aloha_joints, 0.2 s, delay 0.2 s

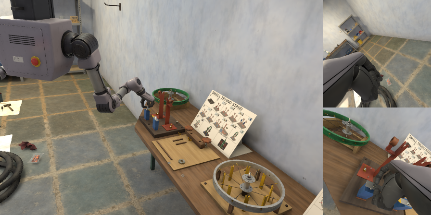R joints 11 9 84 -22 -76 65, 504 -420 121, 2 3 -100, 46 -89 -2, 4, tips 15 32 108, 22 55 111, 5 45 63, -12 43 56, -28 40 51. L joints -5 39 126 17 -86 42, 440 420 282, 0 0 -100, -93 -37 0, 0, tips 21 -44 81, 20 -47 125, 5 -44 74, -11 -40 66, -27 -38 60. Torso joints 598. Base. Camera -1021 -801 871, 89 17 -42, 21 -98 6
[-0.086, 0.680, 2.207, 0.301, -1.494, 0.725, 0.00, 0.021, -0.044, 0.081, 0.020, -0.047, 0.125, 0.005, -0.044, 0.074, -0.011, -0.040, 0.066, -0.027, -0.038, 0.060, 0.185, 0.158, 1.458, -0.390, -1.326, 1.130, 0.04, 0.015, 0.032, 0.108, 0.022, 0.055, 0.111, 0.005, 0.045, 0.063, -0.012, 0.043, 0.056, -0.028, 0.040, 0.051, 0.598, 0.000, 0.000, 0.000]

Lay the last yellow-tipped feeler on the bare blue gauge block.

[-0.086, 0.681, 2.208, 0.301, -1.494, 0.725, 0.00, 0.021, -0.044, 0.081, 0.020, -0.048, 0.125, 0.005, -0.043, 0.075, -0.011, -0.040, 0.066, -0.027, -0.037, 0.060, 0.184, 0.157, 1.449, -0.392, -1.317, 1.134, 0.00, 0.016, 0.041, 0.104, 0.021, 0.047, 0.106, 0.005, 0.045, 0.063, -0.012, 0.043, 0.056, -0.028, 0.041, 0.052, 0.598, 0.000, 0.000, 0.000]
